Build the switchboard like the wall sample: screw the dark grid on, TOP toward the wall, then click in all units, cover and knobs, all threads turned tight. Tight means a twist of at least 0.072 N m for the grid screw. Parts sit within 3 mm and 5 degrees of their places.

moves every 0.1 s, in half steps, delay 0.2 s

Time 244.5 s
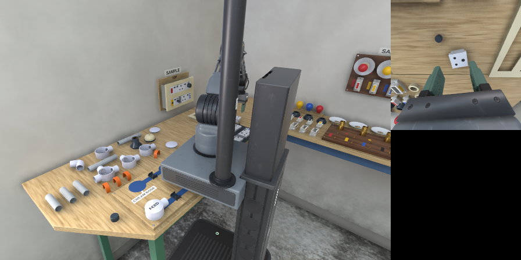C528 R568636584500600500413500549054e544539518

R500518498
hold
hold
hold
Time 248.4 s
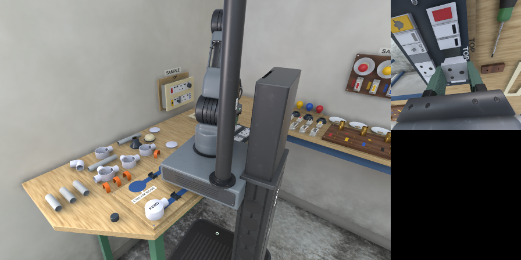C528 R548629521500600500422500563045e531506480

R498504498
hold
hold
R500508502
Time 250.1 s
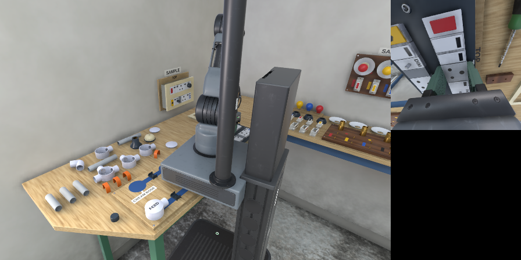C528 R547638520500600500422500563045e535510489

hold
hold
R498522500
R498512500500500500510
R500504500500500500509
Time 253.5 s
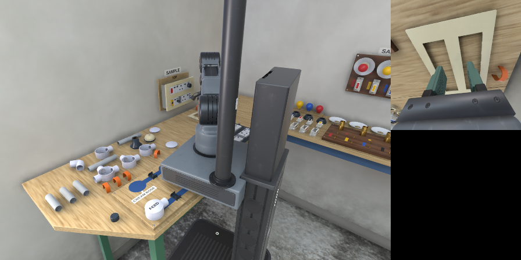C528 R518642601500600500423500564045e519550527

hold
hold
R514508518
R528516534
R528522534
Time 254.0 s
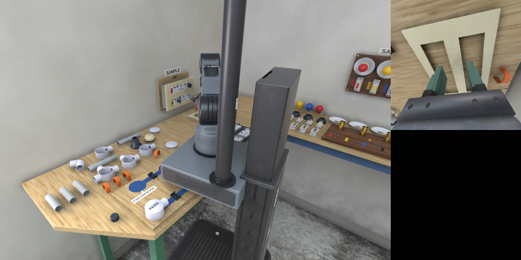C528 R518644601500600500423500564045e519551527

R520522526
R510520514
R504520504
R500514500
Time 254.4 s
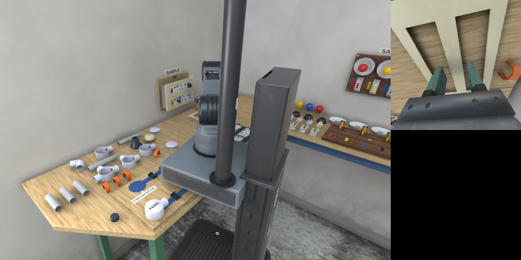C528 R524648608500600500423500564045e522563531

R500508500
R500504500
hold
R500500500500500500470
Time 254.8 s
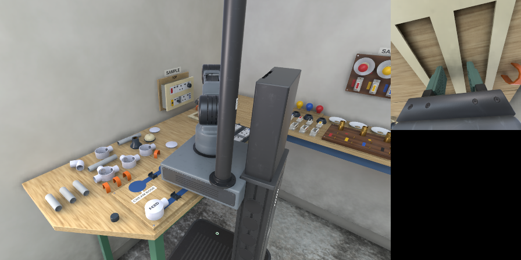C528 R524651608500600500423500564045e522565531

R500500500
R500502500
hold
hold
hold
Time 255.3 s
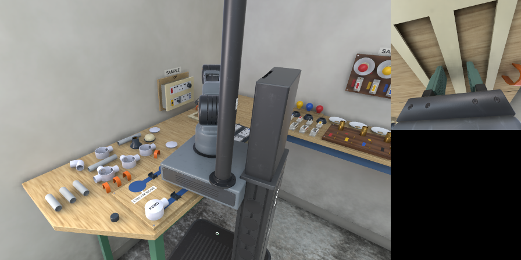C528 R524651608500600500423500564042e522565531

hold
hold
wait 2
R500488500
R500474498
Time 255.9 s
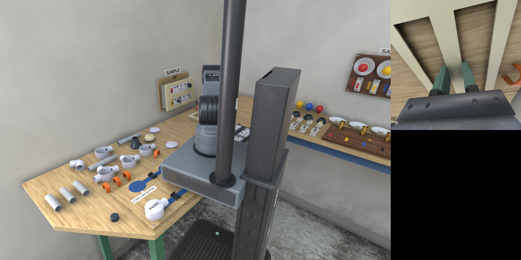C528 R524651608500600500423500564028e522565531

R500458498
R504450496
R516452488
R526458478
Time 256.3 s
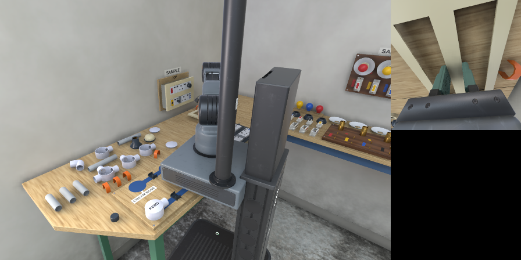C528 R524646608500600500423500564028e522561531

R520450478
R512440474
R518452440
R530470404
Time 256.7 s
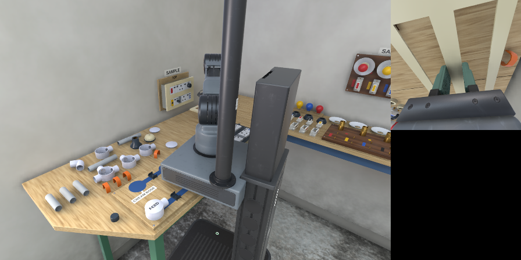C528 R528634604500600500423500564028e524546525

R536486388
R534496384
R534500384
R536500384
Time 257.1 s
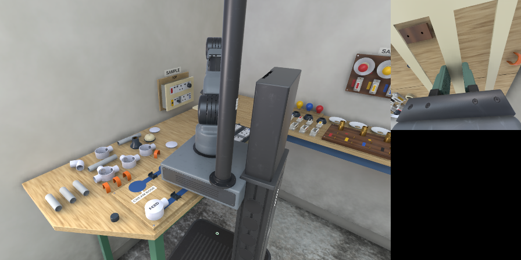C528 R534628583500600501423499564028e528527512

R536502384498498500500
R536502384
R536500384
R536500384
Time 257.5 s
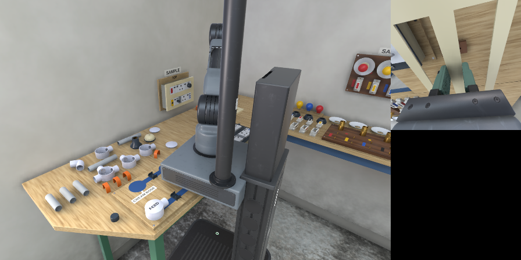C528 R541628560500600500423499564028e530517502

R536500384
R536500388
R530502402498498498500
R526502422
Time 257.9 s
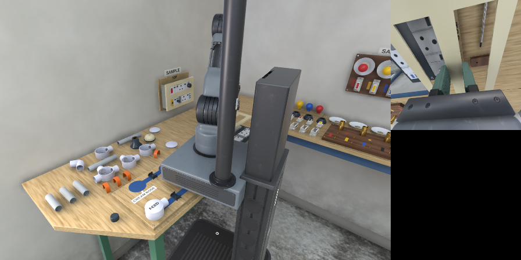C528 R549628531500600500423499564028e533508484

R518504444
R512504464500500500500
R508504482
hold
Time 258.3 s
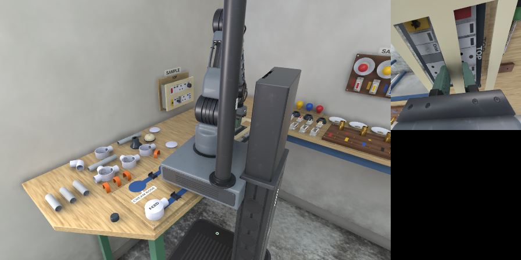C528 R554629515500600500422500563028e534505477

hold
hold
R500510500
R498522500
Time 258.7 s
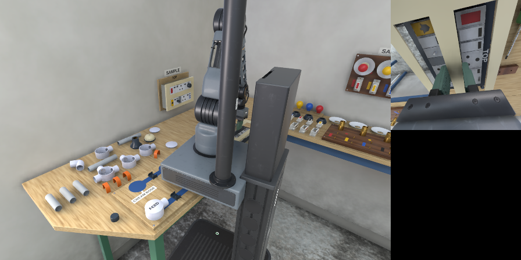C528 R555629514500600500422500563028e534505477

R498526500
R500524500
R500518500
R500512500500500500510
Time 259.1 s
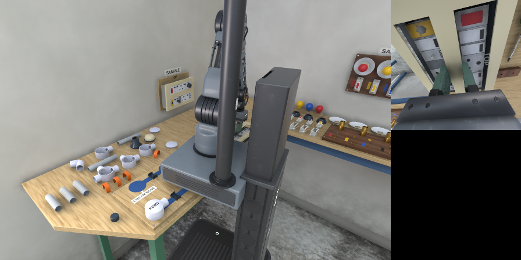C528 R554633514500600500422500563028e536507481

R500506502500500500508
hold
R500502500
hold
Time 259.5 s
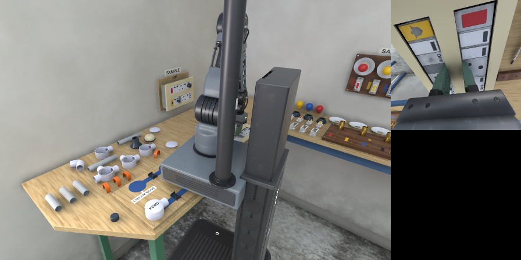C528 R554636514500600500422500563028e538509484

hold
hold
hold
R500490500
R500484500500500500464
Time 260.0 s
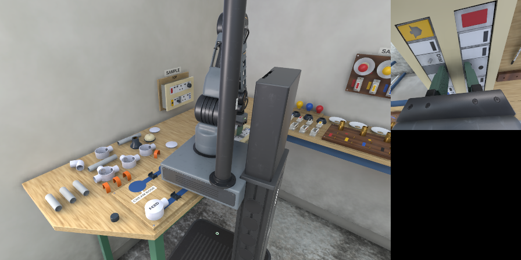C528 R554636514500600500422500563036e538509484

R500486498
R500492500
hold
R500502500
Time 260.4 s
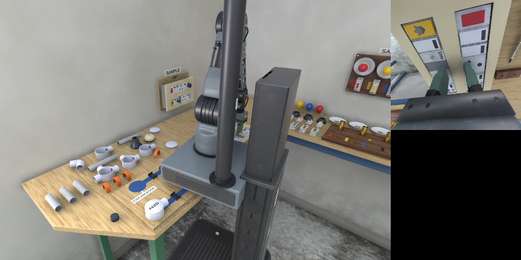C528 R554634514500600500422500563036e536507481

R500502500
hold
hold
hold
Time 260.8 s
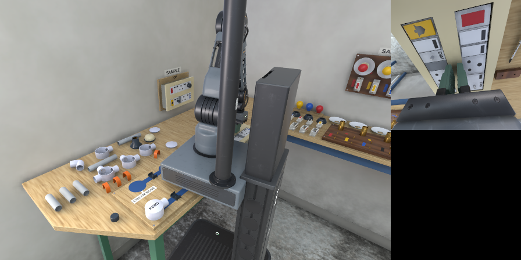C528 R554634514500600500422500563005e536507482

hold
hold
R500506500
R500512500
R500514500
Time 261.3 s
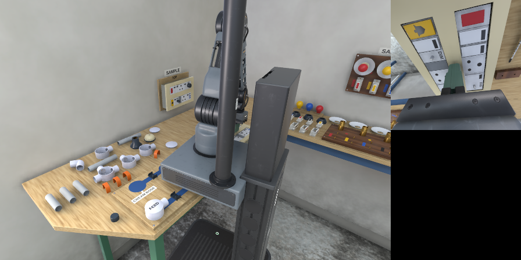C528 R554634514500600500422500563000e537508482

R500510502
R500504500
R502504500
hold
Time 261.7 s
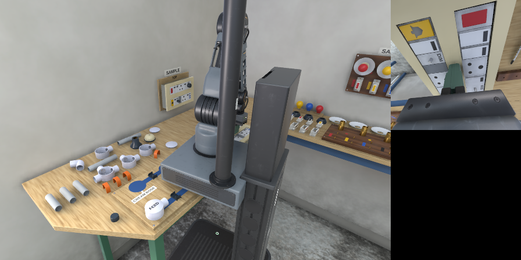C528 R554636514500600500422500563000e538508484

R502504498
R504504498
hold
R498490500
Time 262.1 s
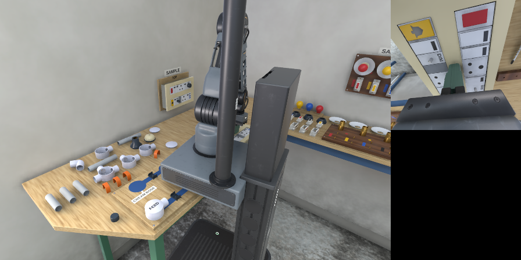C528 R555636514500600500422500563000e538508484

R496480502
R496486502
hold
R500500500
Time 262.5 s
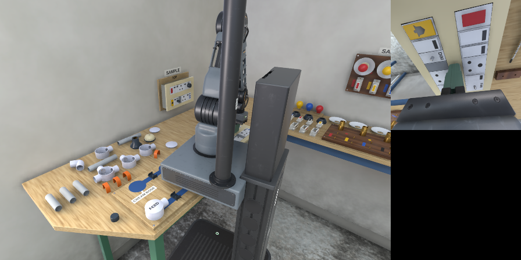C528 R554634514500600500422500563000e536507482

hold
R500502500
R500508500
R500516500
R500520500
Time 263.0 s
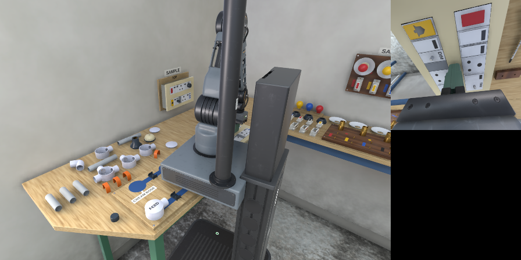C528 R554634514500600500422500563000e536507482

R500522502
R500522500
R500528500
hold
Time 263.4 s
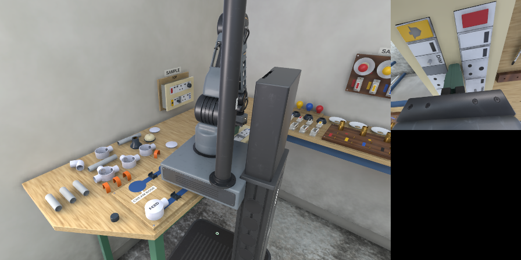C528 R554637514500600500422500563000e538509485

hold
R500516500
R500504500
R500492500
R500482500
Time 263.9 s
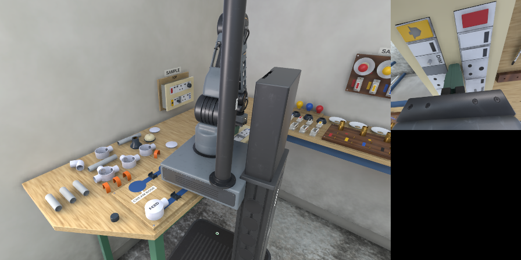C528 R554637514500600500422500563000e538509485

R500482500
hold
hold
hold
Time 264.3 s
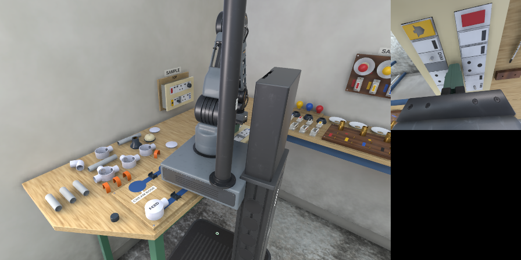C528 R554634514500600500422500563000e537508482

R500486500
R500472500
R500468498
R500472498
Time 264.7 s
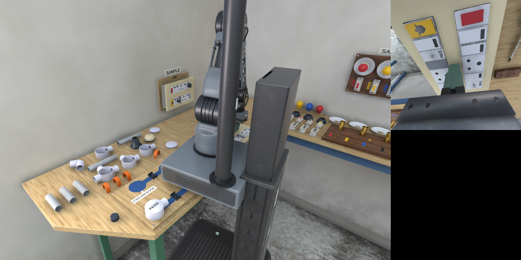C528 R555631514500600500422500563000e535506479

R500484500
R500494502
hold
hold
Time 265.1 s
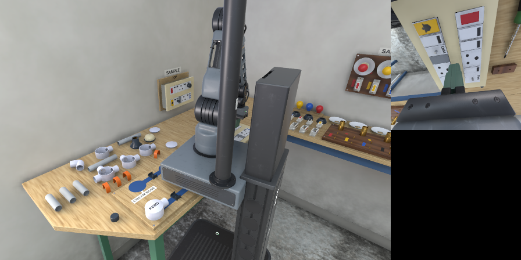C528 R555627514500600500422500563000e533505475

B499500500
B492500498
B478500495
B463500492
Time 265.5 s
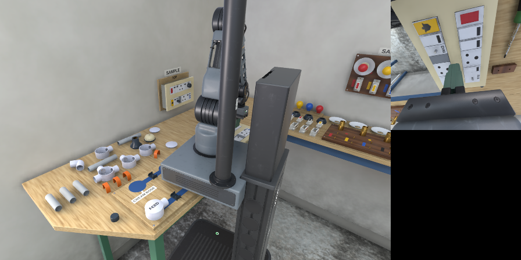C528 R555627514500600500422500563000e534505475

B452500489
B446501488
B446501488
B452501491
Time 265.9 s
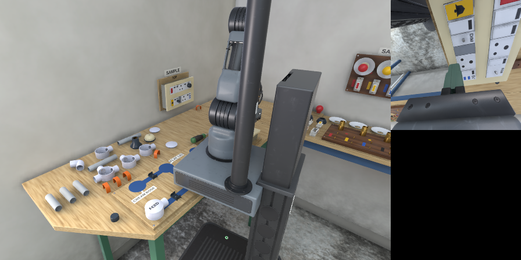C528 R575627503500600500424500565000e552505465

R498500500 B462500494
B476500496
B490500498
hold
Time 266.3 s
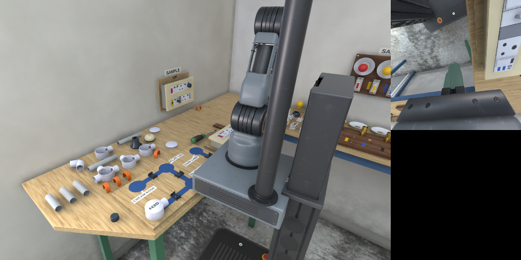C528 R591627493500600500426500567000e567505456

hold
hold
hold
hold
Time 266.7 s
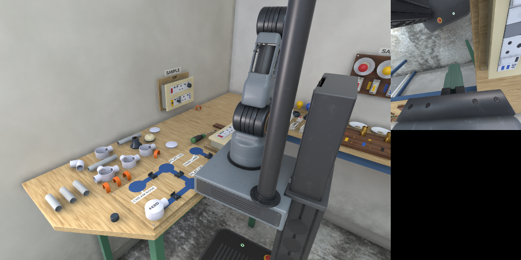C528 R591627493500600500426500567000e568505456

R484500510500498500500
R464500520500494500538
R442500528500488500500
R424500530500482500500
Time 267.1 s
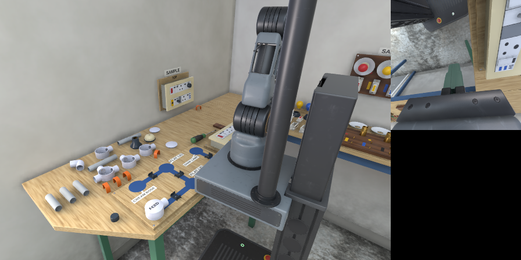C528 R588627496500600500425500566000e566505457

R404500530500474500500
R386500528500470502500
R378500520500466502500
R376500508500464502500
